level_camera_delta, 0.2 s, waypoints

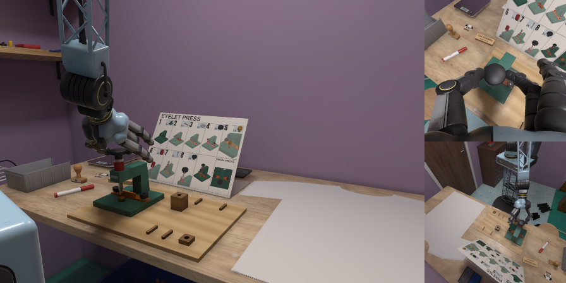R -286 207 840, -4 68 73, 100 -1 6, 41, tips 0 -34 175, 30 95 176, 0 30 178, -30 95 176. Base. Camera 405, 0 21 98, 100 0 0

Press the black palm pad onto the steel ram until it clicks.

R500502500499500500486t500523492i500500500m500464486r500500500 B500500500
